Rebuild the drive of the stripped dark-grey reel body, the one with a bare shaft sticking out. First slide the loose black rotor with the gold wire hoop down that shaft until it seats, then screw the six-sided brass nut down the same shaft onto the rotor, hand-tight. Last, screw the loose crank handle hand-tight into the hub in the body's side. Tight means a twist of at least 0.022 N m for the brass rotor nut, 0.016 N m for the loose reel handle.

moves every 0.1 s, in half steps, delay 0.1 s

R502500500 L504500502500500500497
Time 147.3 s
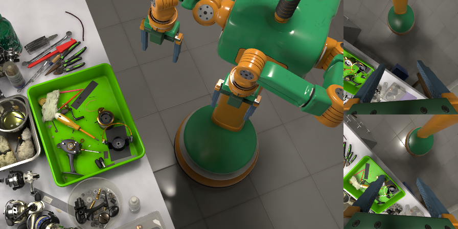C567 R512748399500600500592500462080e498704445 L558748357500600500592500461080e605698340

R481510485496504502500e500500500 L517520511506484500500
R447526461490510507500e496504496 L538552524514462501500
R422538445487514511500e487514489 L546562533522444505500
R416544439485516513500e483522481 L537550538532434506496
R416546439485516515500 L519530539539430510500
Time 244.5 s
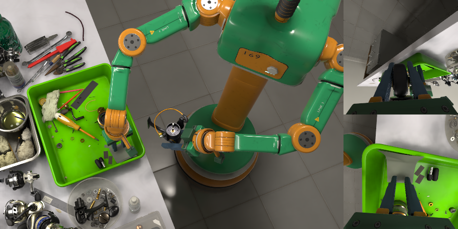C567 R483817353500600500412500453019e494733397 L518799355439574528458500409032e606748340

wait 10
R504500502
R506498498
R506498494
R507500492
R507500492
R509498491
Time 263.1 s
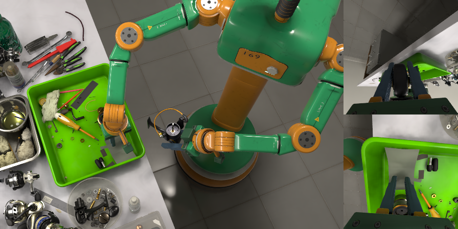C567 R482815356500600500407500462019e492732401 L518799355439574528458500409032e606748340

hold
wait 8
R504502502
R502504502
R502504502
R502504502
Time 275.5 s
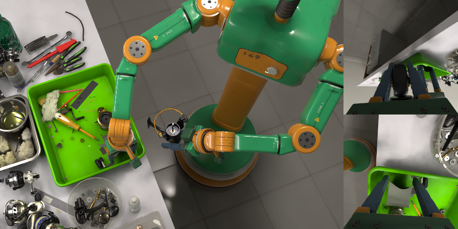C567 R487810344500600500410500455060e497731390 L518799355439574528458500409032e606748340

hold
hold
hold
hold
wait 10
R504482502496504498500
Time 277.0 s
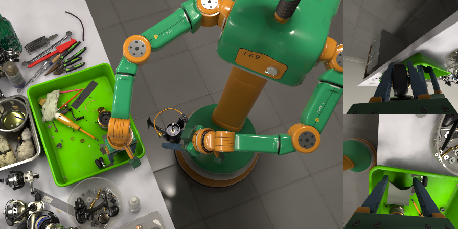C567 R486809344500600501410500456060e497731390 L518799355439574528458500409032e606748340

R504464500492506497500
R506454498488506495500
R508454495484506493500
R507456492481504491500
R507458490479504491500
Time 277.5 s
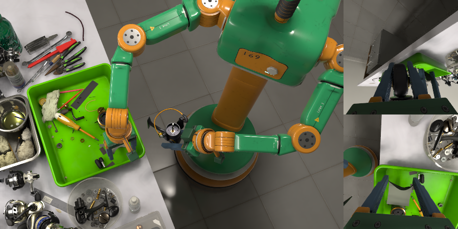C567 R487799343504599490408500460060e492726399 L518799355439574529458500409032e606748340

R509458487477504489500
R511458485475502490500
R513462481475500490500
R515466477475500490500
R516470473475500488500
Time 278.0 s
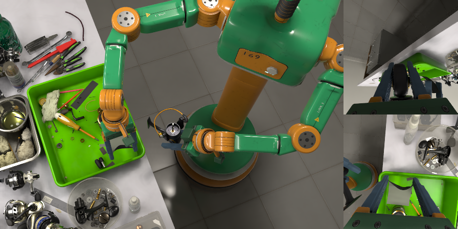C567 R489789338512594469408499462060e489724407 L518799355439574529458500409032e606748340

R516472471475500488500
R516476469475500490500
R516482469477500491500
R518490471482500493500
R516496471484500493500
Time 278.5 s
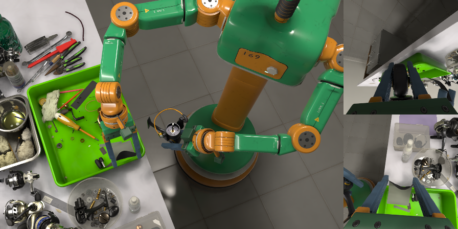C567 R492783331520585451407500462060e489725410 L518799355439574528458500409032e606748340

R514504475486500495500
R513510479490500497500
R511514483492500499500
R509520487494500498500
R508526493496500498500
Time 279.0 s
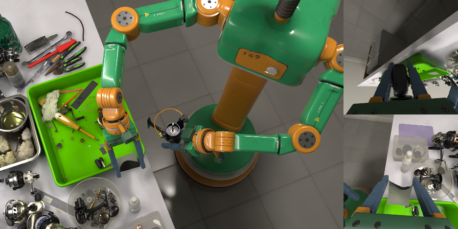C567 R495785324524578442407500462060e489728408 L518799355439574528458500409032e606748340

R506528500
R504518504
hold
hold
hold
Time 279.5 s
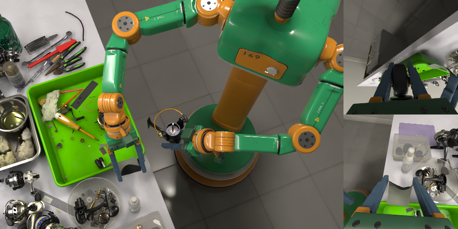C567 R495790323524577441407500462060e490731407 L518799355439574528458500409032e606748340

hold
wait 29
R504496500488498495500
R506494498477498491500
R504496498475500492500
R506500500477500491500
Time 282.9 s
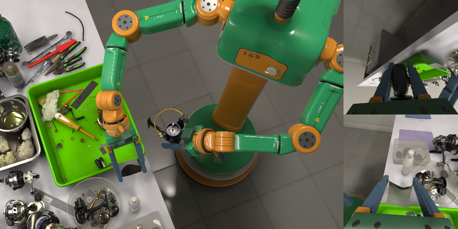C567 R495789322528569434408500462060e490732410 L518799355439574529458500409032e606748340

R506506500481500491500
R504508500486500495500
R504506500492500497500
hold
hold
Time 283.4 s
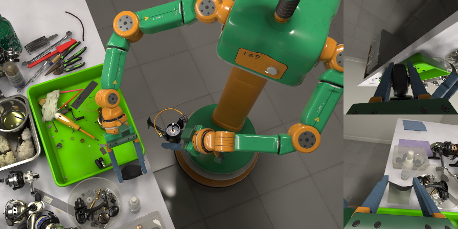C567 R495791322531559425407500462060e490737413 L518799355439574528458500409032e606748340

hold
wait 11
R502498504
R499500512
R495502520
R494502524
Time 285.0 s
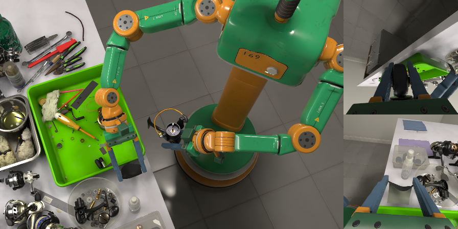C567 R495791324531559425407501462060e490737414 L518799355439574528458500409032e606748340

R494500524
R494502524
R494502524
R494504524
R494504524502500502500
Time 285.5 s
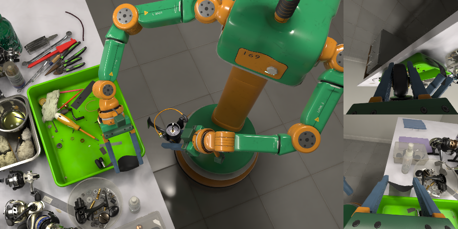C567 R492792330531559425407500462060e490737419 L518799355439574528458500409032e606748340

R494504524
R496506524504500502500
R496506524504500502500
R494506524504500502500
R494508524506500502500
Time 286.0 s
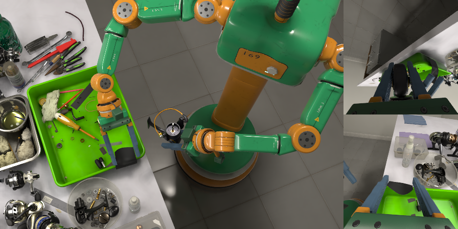C567 R490794336530561427407500462060e490735423 L518799355439574528458500409032e606748340

R492510525506500504500
R494510524506500504500
R494510524508500503500
R494510524508500503500
R494510524508500503500
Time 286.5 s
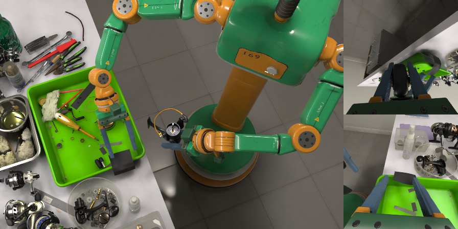C567 R487797342528566431407500462060e489734425 L518799355439574528458500409032e606748340

R494512524508500503500
R493510522508500503500
R497506514
hold
R504500502
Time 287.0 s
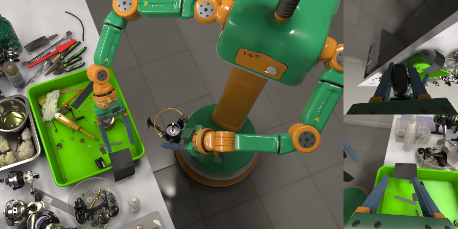C567 R485799347527571434407500462060e489733427 L518799355439574528458500409032e606748340

hold
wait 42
R497500510514502505485
R489502521529506512471
R485504523537508514500
R485508521537510512493
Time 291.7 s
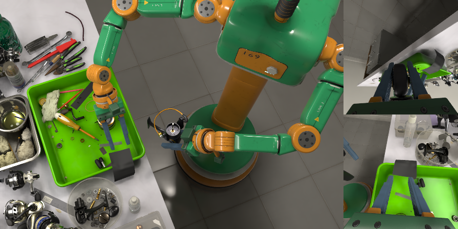C567 R484800349523578442407500464031e489731426 L518799355439574528458500409032e606748340

R485510517535512512500
R485510517535512512492e498496462
R487510515535512512500
R489510513535512512493
R491514513535512510500
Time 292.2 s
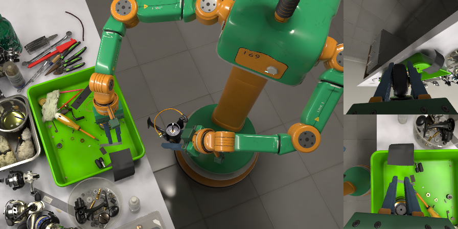C567 R480802353510594468404501473016e488730418 L518799355439574528458500409032e606748340

R493518510531512510500
R495522508527510508500
R495524508522508507500
R496532506518508505500
R498536506512506503503
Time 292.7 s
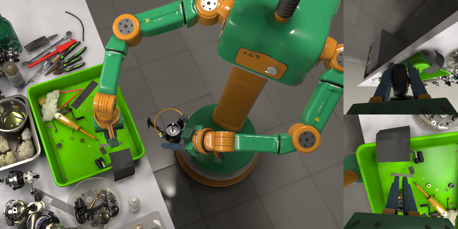C567 R477808355502600494402501482007e491733405 L518799355439574528458500409032e606748340

R500524504506504504503
R502508502500502502497
hold
hold
hold
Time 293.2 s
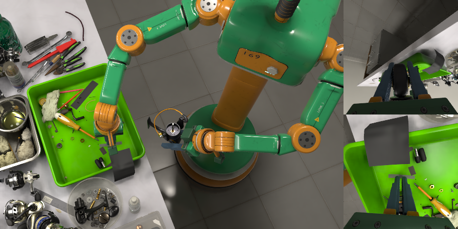C567 R477814356500600500401500486005e493735401 L518799355439574528458500409032e606748340

hold
hold
hold
R502498500
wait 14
R502500504
R502504504
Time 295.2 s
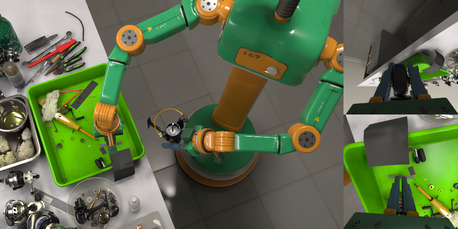C567 R476814355500600500401500486005e493735401 L518799355439574528458500409032e606748340

R502508506
R502510506
R500508506
R502504504
R502502502
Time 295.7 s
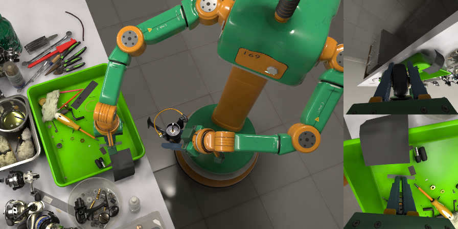C567 R476816356500600500401500486005e493736401 L518799355439574528458500409032e606748340

R502502502
R504502502
R504502502
R504502502
R504498502
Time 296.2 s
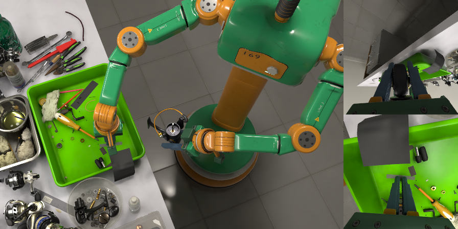C567 R476817356500600500401500486005e493737400 L518799355439574528458500409032e606748340

hold
hold
hold
hold
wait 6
R510500503500498500500
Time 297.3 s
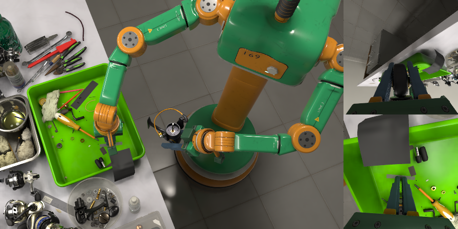C567 R476817356500600500401500486005e493737400 L518799355439574528458500409032e606748340

R516500505500496500500
R520498505
R520500505500496500500
R520500503500496500500
R520500501500496500500
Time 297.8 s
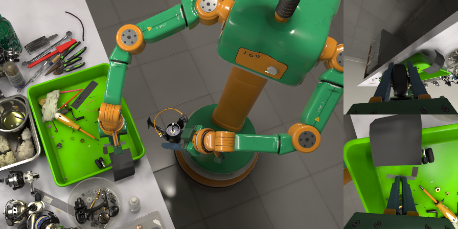C567 R480817357500600500401500483005e493736402 L518799355439574528458500409032e606748340

R516500495500494500500
R513500491500492500500
R513500487500492500500
R511500485500490500500
R511500485500490500500
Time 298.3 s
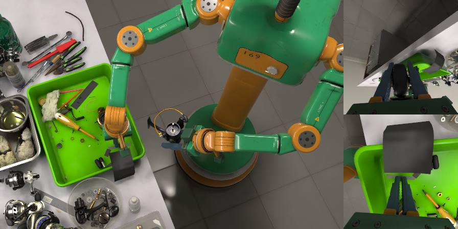C567 R483817355500600500403500477005e493737401 L518799355439574528458500409032e606748340

R511500485500490500500
R511500483500490500500
R511498483500490500500
R509498483500492500500
R509500485500492500500
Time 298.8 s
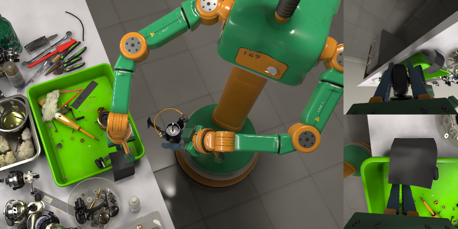C567 R485817350500600501405500468005e495737397 L518799355439574528458500409032e606748340

hold
R504498498
R500492502498498500500
R496486502498496500497
R484486505500492502500
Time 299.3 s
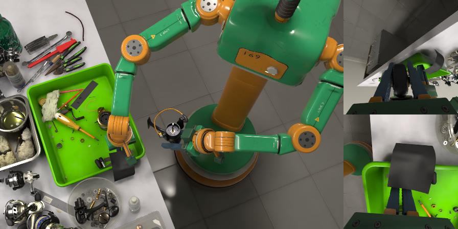C567 R485816348500600500407500464005e496737395 L518799355439574528458500409032e606748340

R472490506500488502500
R464494506500484500500
R460496507500482500500
R458496507500480502500
R462494506500482502500
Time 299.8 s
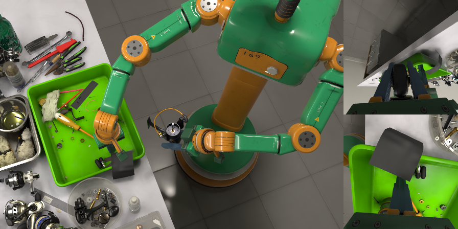C567 R476814349501600500412501453000e496737394 L518799355439574528458500409032e606748340

R476494506500488502500
hold
hold
hold
hold
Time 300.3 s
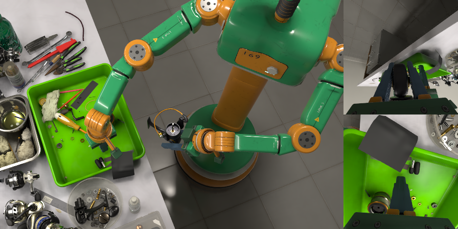C567 R471814350500600500416500446000e498737391 L518799355439574528458500409032e606748340

hold
hold
hold
R506498504
hold
hold
R504498504
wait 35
R510478505500510500500
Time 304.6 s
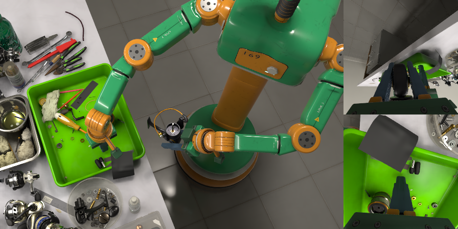C567 R472814350500600500416500446000e498737391 L518799355439574528458500409032e606748340

R516458507500518500500
R521452509500524500500
R522454507500526500540
R524456502500526500500
R526460500500526500540
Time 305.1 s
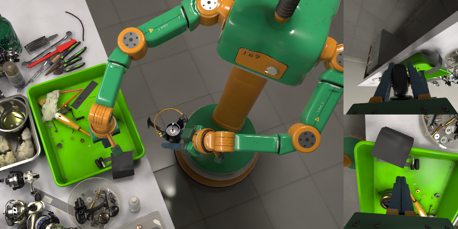C567 R475805351500600500408500460010e494732397 L518799355439574529458500409032e606748340

R530466494500526500540
R529474488500524500527
R529482482500520500500
R529488476500516498500
R526496474500510498500
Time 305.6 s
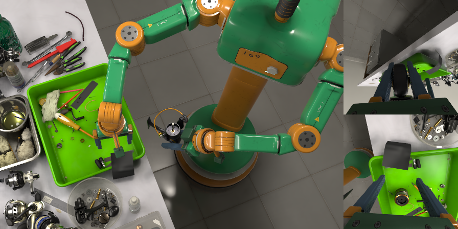C567 R481797348499600500402499481077e493729397 L518799355439574528458500409032e606748340

R522502475500508500500
R517506479
R513510487
R508512495
R504514500
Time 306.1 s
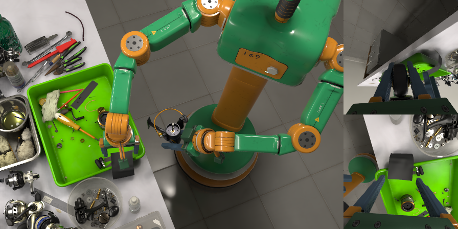C567 R486798342500600501401500487077e496730391 L518799355439574528458500409032e606748340

R502514502
R502514502
R504508502
R504502502
hold
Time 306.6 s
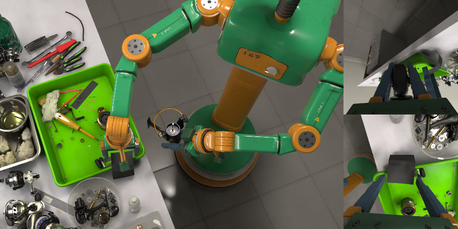C567 R486802341500600501401500487077e497731390 L518799355439574528458500409032e606748340

hold
hold
R502498502500502500500
hold
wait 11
R504498504500500500483
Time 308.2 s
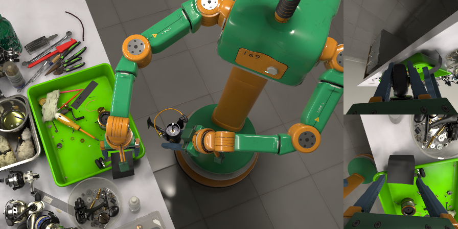C567 R486802341500600501401500488077e497731390 L518799355439574528458500409032e606748340

hold
hold
hold
hold
hold
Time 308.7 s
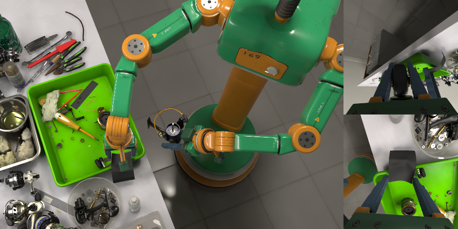C567 R486802342500600501401500488060e497731390 L518799355439574528458500409032e606748340

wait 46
R504496502496500500500
R504486500488498499500
R504474500480498497500
R504466502478498497500
R504464504478498497500
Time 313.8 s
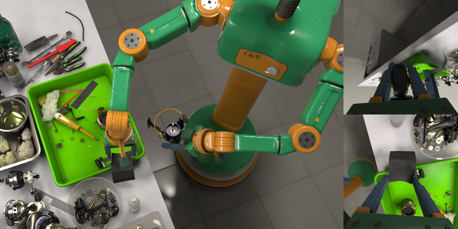C567 R486799341501600492401500487060e494730396 L518799355439574529458500409032e606748340

R502464504478496497500
R503466508480494495500
R501468514482494495500
R499472520484494497500
R498476528488494497500
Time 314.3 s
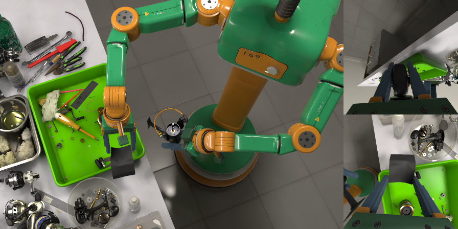C567 R486789343504596472401500483060e488727412 L518799355439574529458500409032e606748340

R496480534492492497500
R494486538494492498500
R493492541496492498500
R493502543500492500500
R493510541502494500500
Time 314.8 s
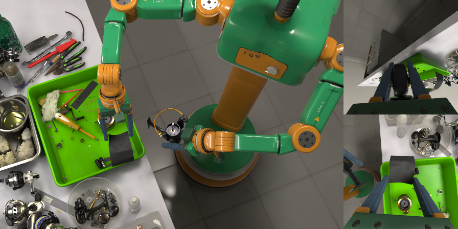C567 R484785352508593465403500476060e488725424 L518799355439574529458500409032e606748340

R492516537504494500500
R494522530
R496526526502496500500
R497532520502496500500
R501538512
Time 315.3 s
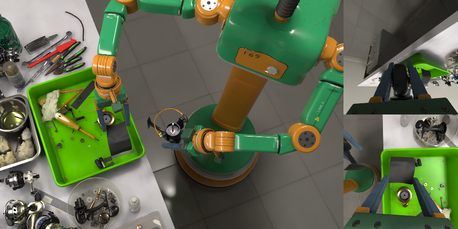C567 R482790360510594467404500473060e489725429 L518799355439574528458500409032e606748340

R502536506
R502520502500500502500
hold
R504498502
hold
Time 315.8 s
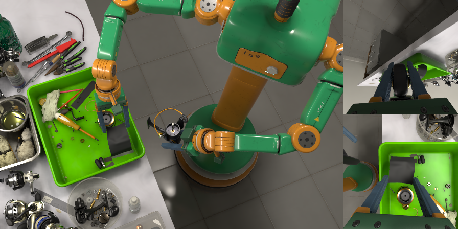C567 R481797361510594467404500472060e489726428 L518799355439574528458500409032e606748340

hold
hold
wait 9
R500512506496500500500
R499526508494500498500
R497530510494500498500
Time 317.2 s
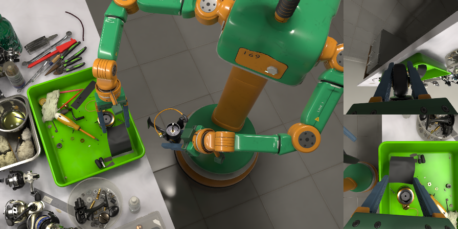C567 R481799362510594466404500472060e489726429 L518799355439574528458500409032e606748340

R499528508496500498500
R501526508
R500524506
R500522504
R500520504502500502500
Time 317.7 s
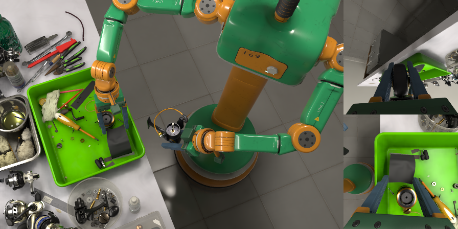C567 R480806363511593464404500472060e489728429 L518799355439574528458500409032e606748340

R502520502504500504500
R502520502506500504500
R502518500508500503500
R504514500510500503509
hold
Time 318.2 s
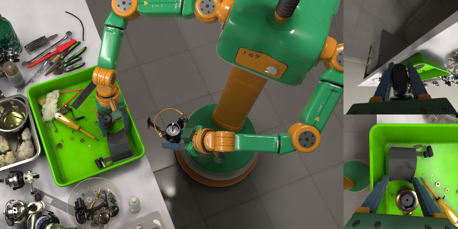C567 R480812363509595469404500472060e489730425 L518799355439574528458500409032e606748340

R502502502
hold
hold
hold
R504496500
R504486498506500502500
